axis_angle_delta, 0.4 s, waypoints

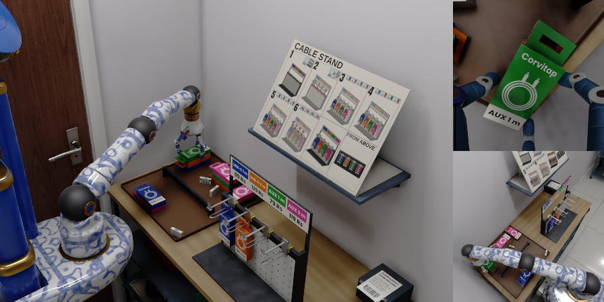R 660 258 66, 1 0 -100, -7 100 0, 88, tips 0 -53 147, 45 26 147, -45 26 147. Base. Camera -404 -1342 1290, 51 67 -54, 79 -61 0

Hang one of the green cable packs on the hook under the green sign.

position: 0.0 0.0 0.0; gripper: 7.4; thumb: 0.0 0.8 0.0; index: -0.8 -0.4 0.0; middle: 0.8 -0.5 0.0
